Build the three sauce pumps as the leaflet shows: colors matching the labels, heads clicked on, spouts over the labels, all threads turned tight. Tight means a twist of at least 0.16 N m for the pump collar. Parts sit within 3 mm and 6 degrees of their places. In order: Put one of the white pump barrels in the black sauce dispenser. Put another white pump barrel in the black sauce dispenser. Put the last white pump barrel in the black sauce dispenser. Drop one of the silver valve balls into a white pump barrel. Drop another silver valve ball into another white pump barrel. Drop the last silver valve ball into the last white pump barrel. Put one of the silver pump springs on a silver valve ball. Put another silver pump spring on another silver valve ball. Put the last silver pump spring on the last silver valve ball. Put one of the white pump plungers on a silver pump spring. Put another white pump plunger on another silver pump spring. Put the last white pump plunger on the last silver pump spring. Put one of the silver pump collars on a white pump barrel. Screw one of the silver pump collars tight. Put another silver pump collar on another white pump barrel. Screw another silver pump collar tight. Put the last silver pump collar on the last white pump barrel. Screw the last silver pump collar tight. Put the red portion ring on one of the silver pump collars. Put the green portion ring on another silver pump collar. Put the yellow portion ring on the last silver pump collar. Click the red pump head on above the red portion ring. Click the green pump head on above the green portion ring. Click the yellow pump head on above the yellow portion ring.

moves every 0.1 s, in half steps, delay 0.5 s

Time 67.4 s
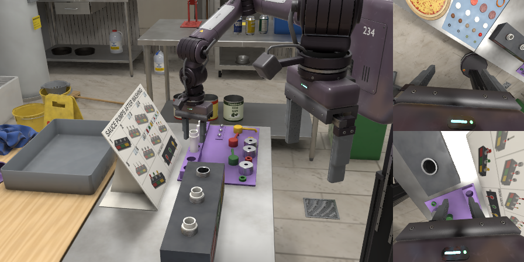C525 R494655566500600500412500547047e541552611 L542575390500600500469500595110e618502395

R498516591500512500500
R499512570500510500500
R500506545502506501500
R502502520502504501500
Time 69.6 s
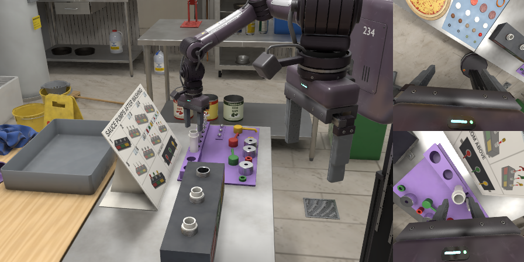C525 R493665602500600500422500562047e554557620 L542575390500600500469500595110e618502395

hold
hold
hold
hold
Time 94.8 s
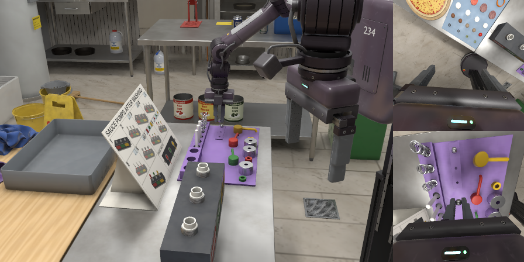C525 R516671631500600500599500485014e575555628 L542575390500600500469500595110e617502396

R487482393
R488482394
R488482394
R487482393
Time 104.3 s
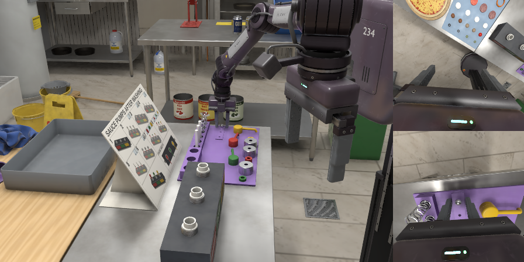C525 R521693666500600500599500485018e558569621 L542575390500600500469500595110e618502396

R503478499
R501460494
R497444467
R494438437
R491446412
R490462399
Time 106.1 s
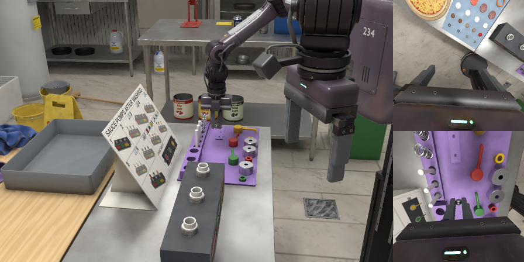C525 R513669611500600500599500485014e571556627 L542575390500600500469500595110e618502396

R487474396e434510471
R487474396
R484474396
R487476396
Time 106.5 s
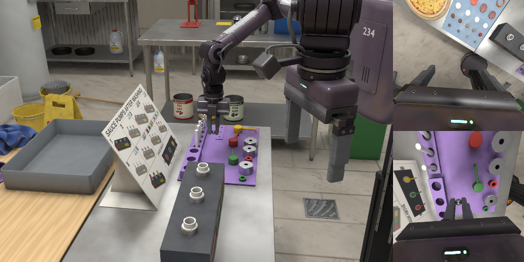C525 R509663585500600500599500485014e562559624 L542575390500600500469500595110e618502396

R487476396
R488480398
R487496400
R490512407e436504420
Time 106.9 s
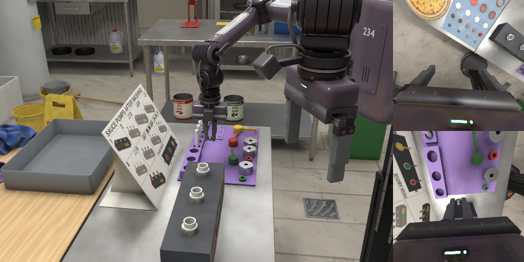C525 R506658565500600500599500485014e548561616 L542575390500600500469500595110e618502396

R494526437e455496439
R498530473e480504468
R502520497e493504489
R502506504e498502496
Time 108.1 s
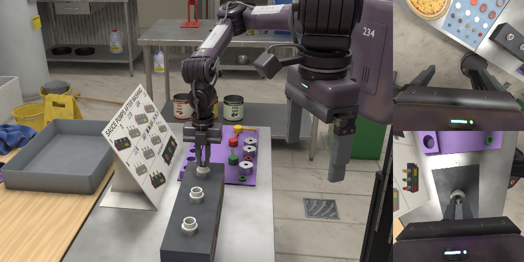C525 R501660531500600500599500485014e527564594 L542575390500600500469500595110e618502396

hold
hold
R502498501500500500513
hold
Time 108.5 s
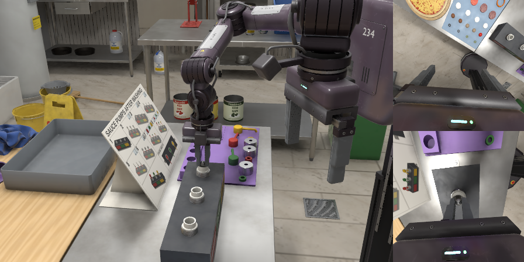C525 R501660531500600500599500485014e528563595 L542575390500600500469500595110e618502396

hold
hold
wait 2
R502490501500500500509
R502474501
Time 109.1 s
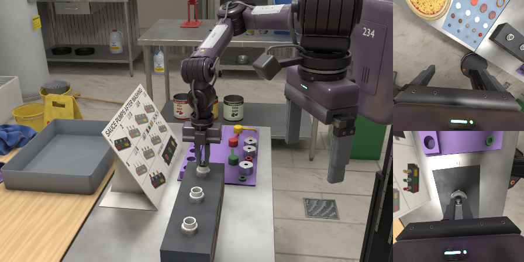C525 R501660531500600500599500485026e528563595 L542575390500600500469500595110e618502396

R502462523
R503464560
R502476588
R502496603
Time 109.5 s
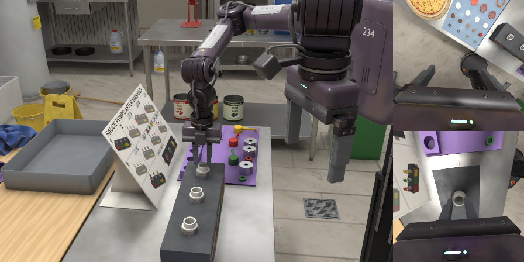C525 R501659531500600500599500485036e528563595 L542575390500600500469500595110e618502396

R501510609
R499516608
R500516606
R501514604
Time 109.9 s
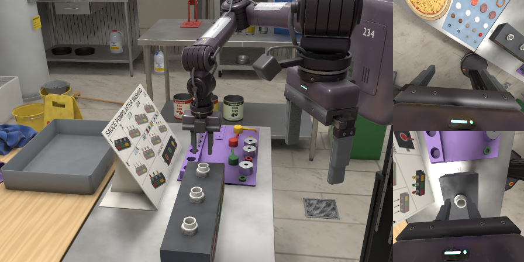C525 R501652542500600500599500485036e534560604 L542575389500600500469500595110e618502396

R501512604
R501514604
R501514604
R500514606
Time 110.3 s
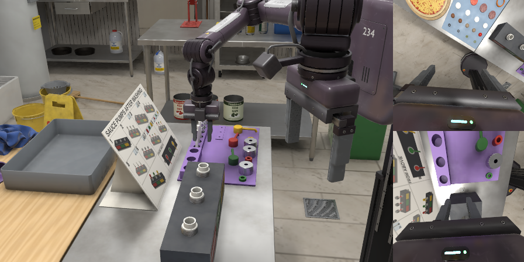C525 R501655566500600500599500485036e548560616 L542575390500600500469500595110e618502396

R500512606
R499512603
R501514604
R501514604
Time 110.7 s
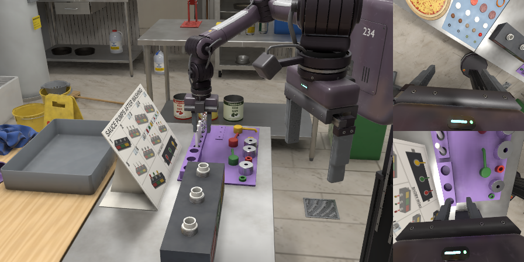C525 R500659589500600500599500485036e559559623 L542575390500600500469500595110e618502396

R501512604
R501512604
R501516602
R500520599
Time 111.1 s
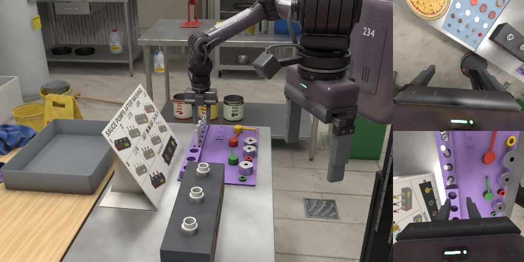C525 R500662616500600500599500485036e564558625 L542575390500600500469500595110e618502396

R501526578
R502530546
R502522520e476508490
R504508505e487498494
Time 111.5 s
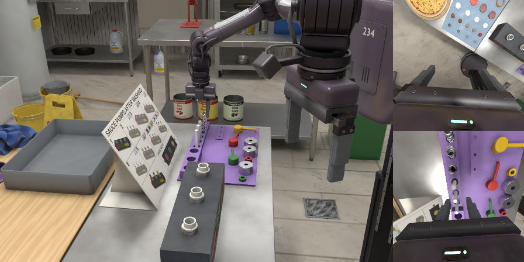C525 R499666639500600500599500485036e563559624 L542575390500600500469500595110e618502396

hold
hold
R503498499
R503508499
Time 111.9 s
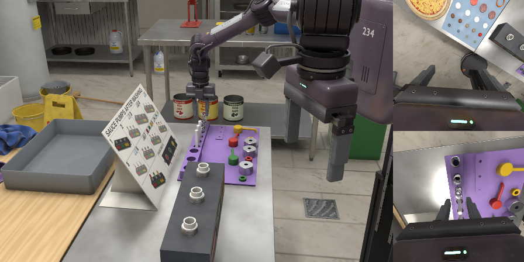C525 R500672649501600500599499486036e557562622 L542575390500600500469500595110e618502396

R504522498
R507532497
R504536498
R503526499
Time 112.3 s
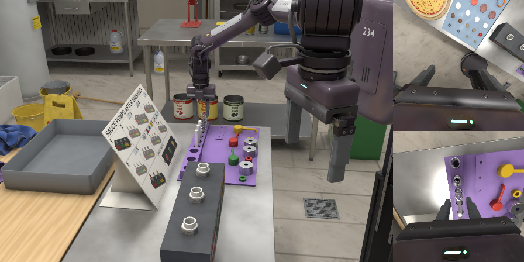C525 R499672649500600500599500485036e557561622 L542575390500600500469500595110e618502396

R503510499
hold
hold
R501496498500500500479
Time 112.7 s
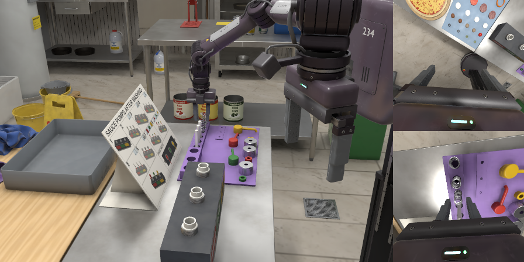C525 R500679648500600500599500485036e554564620 L542575390500600500469500595110e618502396

hold
hold
R504498498
hold
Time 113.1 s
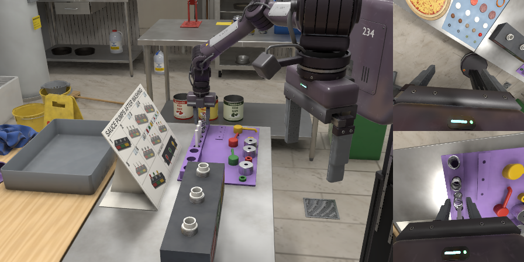C525 R500680649500600500599500485036e554564619 L542575390500600500469500595110e618502396

hold
R503498499
hold
R503498499502500501490
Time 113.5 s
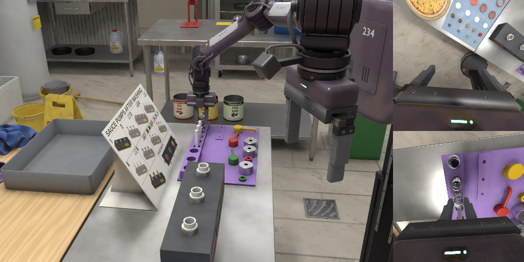C525 R500680648500600500599500485021e553565619 L542575390500600500469500595110e618502396

hold
hold
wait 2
R503498499500500500500
hold
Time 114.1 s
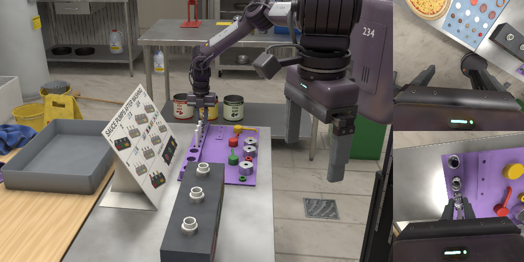C525 R500680648500600500599500485021e554564619 L542575390500600500469500595110e618502396

hold
R503480499
R503458499
R502428497
R503404495
R503396480
R502402459
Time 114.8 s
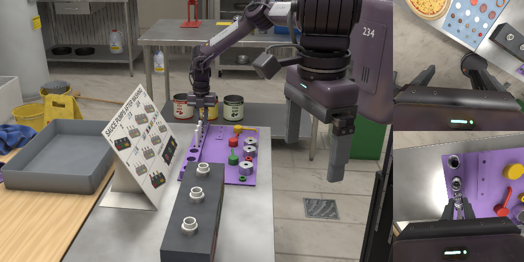C525 R500679649500600500599500485021e554564620 L542575390500600500469500595110e618502396

R501422434
R498442412
R497460399
R497472395
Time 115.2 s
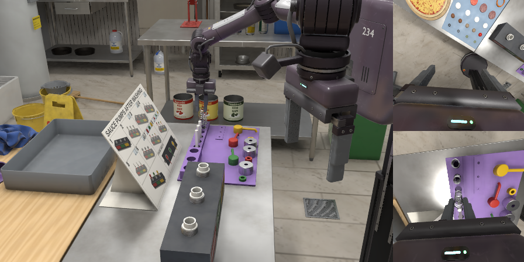C525 R500660647499600500599501485021e564558625 L542575390500600500469500595110e618502396

R499482391
R498488390
R499492391
R499494391
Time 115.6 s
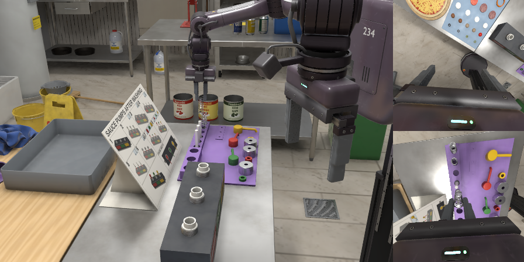C525 R499646627500600501599500485021e570557627 L542575390500600500469500595110e618502396

R498494390
R498492390
R499492391e445498475
R499494391e439496469
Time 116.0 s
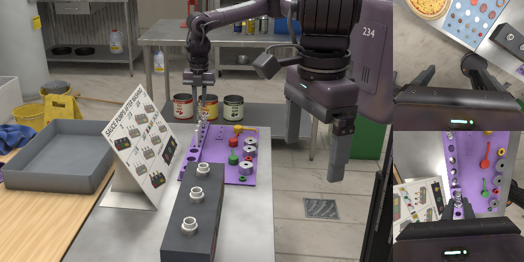C525 R498644606500600501599500485021e566557626 L542575390500600500469500595110e618502396

R497494392e436496463
R498494393e430498457
R499494391e433490449
R498494390e429480440
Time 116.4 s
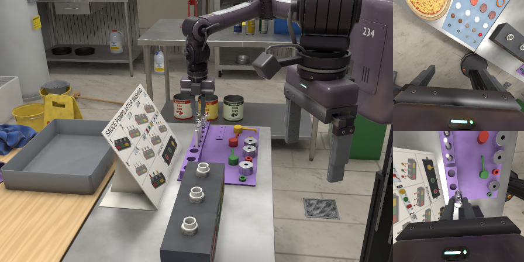C525 R497643582500600501599500485021e556557621 L542575390500600500469500595110e618502396

R498492390e429468428
R499494391e434460421
R498492393e439464413
R497492395e445476410
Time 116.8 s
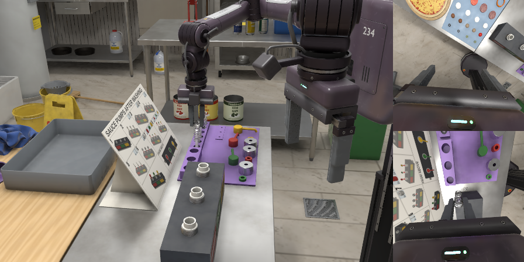C525 R496642558500600501599500485021e542556612 L542575390500600500469500595110e618502396

R500494394e453476405
R498494393e461478400
R497494395
R498494393
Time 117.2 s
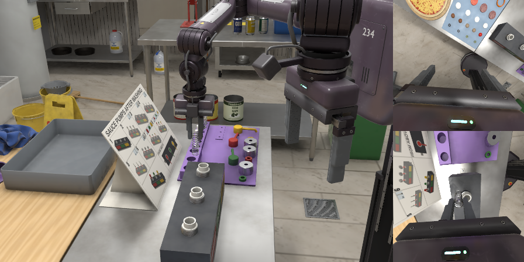C525 R495641531500600501599500485021e528548595 L542575390500600500469500595110e618502396

R498494393
R498494393
R499494396e496504396
R499494396e506492391
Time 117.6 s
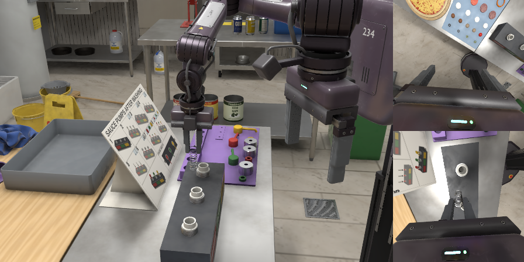C525 R494640510500600501599500485021e519544574 L542575390500600500469500595110e618502396

R498498397e517490386
R498504405
R498516435
R498524468
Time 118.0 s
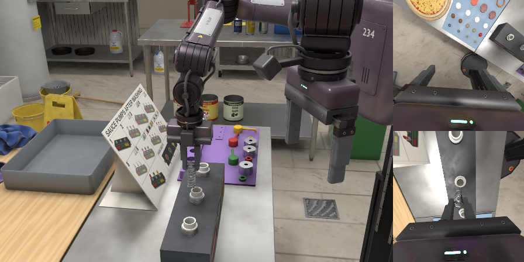C525 R494639486500600501599500485021e516546552 L542575389500600500469500595110e618502396

R500518493
hold
hold
hold
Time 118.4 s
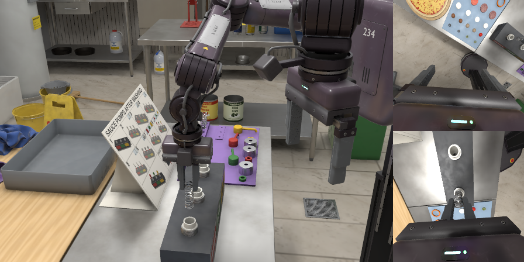C525 R493641465500600501599500485021e520546530 L543575389500600500469500595110e618502396

hold
hold
hold
R500498507
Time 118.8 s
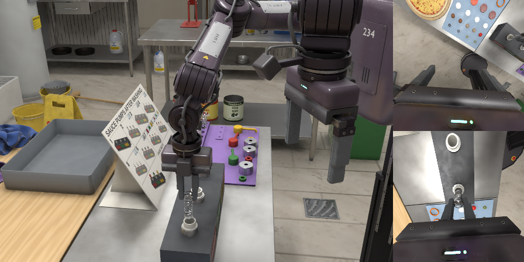C525 R493643464500600500599500485021e521548529 L542575390500600500469500595110e618502396

hold
hold
hold
hold
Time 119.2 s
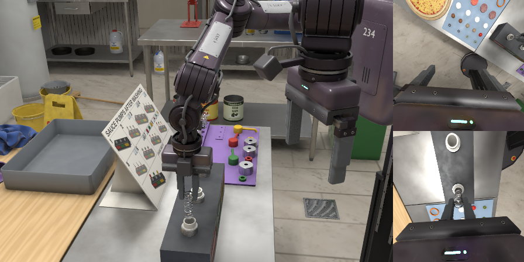C525 R493643464500600500599500485021e521548528 L542575389500600500469500595110e618502396

R503506502
R505512503
R505516503
R502518504
R502528504
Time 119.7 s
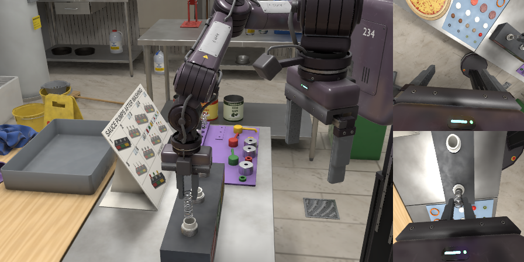C525 R493643464500600500599500485021e521548529 L542575389500600500469500595110e618502396

R502536504
R503546502
R501548503
R502538504
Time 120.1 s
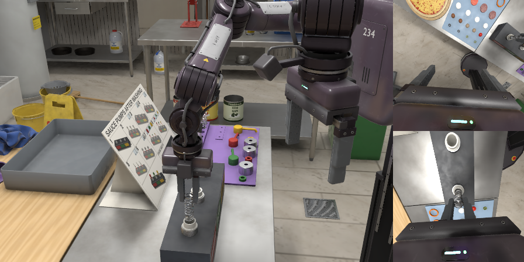C525 R493646464500600500599500485021e521550528 L542575389500600500469500595110e618502396

R502520504499500502512
R502508504
hold
hold
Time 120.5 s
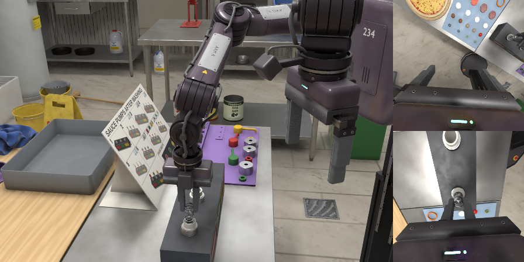C525 R493655464500600501599500485021e521556526 L542575389500600500469500595110e618502396

hold
hold
hold
hold
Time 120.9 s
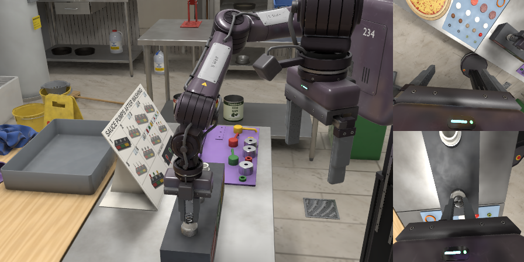C525 R493660464499600500599501485021e521558526 L542575389500600500469500595110e618502396

hold
R502480508500500500503
R503462518e493474515
R504456550e485462547
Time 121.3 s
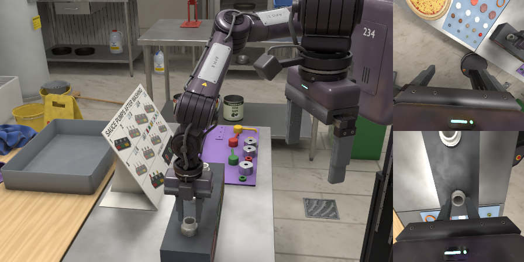C525 R493660464499600500599501485033e521558526 L542575389500600500469500595110e618502396

R507460584
R506474605
R506490612
R506504612
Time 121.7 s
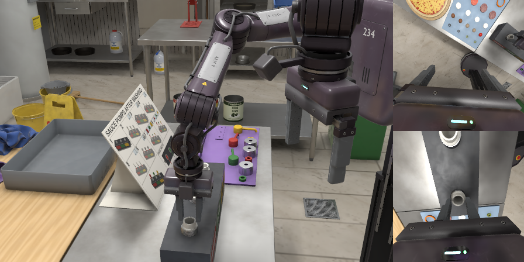C525 R493657465499600500599501485033e520555528 L542575389500600500469500595110e618502396

R507510610e502492591
R507510610e509490588
R507508610e515494589
R509510611e521500588
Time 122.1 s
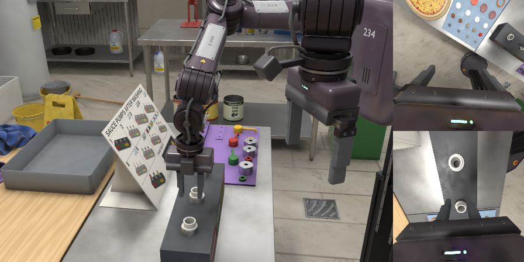C525 R494650483499600500599501485036e516549550 L542575390500600500469500595110e618502396

R507510610e527498585
R506510612e532504581
R505508609e539520585
R507510610e548532589
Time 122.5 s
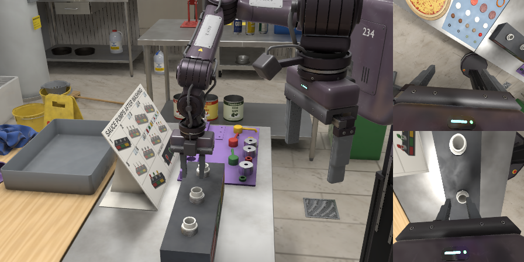C525 R495653510499600500599501486036e518547571 L542575389500600500469500595110e618502396

R507510610e554530583
R507510610e556518570
R505508609e559516565
R506510607e560518559
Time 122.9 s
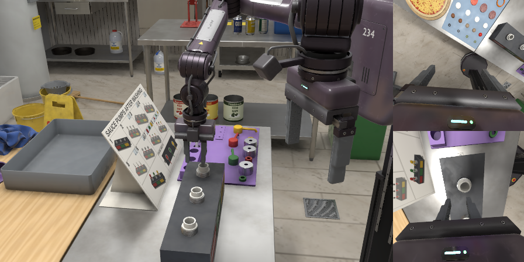C525 R496654531499600500599501486036e526548592 L542575390500600500469500595110e618502396

R505508609
R507510610
R508508609
R508508609
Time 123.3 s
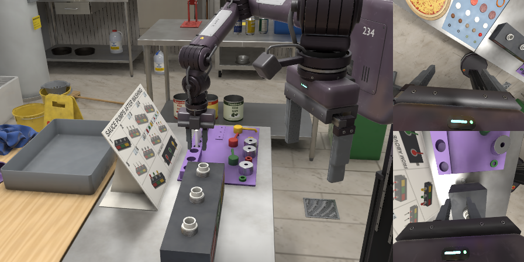C525 R497657556500600500599500486036e539554609 L542575390500600500469500595110e618502396

R506508607
R506510607
R506510607
R506508607
